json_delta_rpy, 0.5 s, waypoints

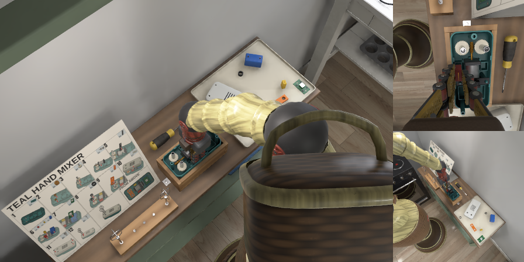R 439 185 150, 1 0 -100, 93 37 1, 12. Base. Camera -38 339 1439, 39 -13 -91, -33 -94 -1

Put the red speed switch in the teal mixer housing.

{"arm": {"position": {"x": 0.4, "y": -1.4, "z": -11.5}, "grip": 0.07}, "base": {"forward": -0.1, "left": -0.1, "turn_left": 0.0}}
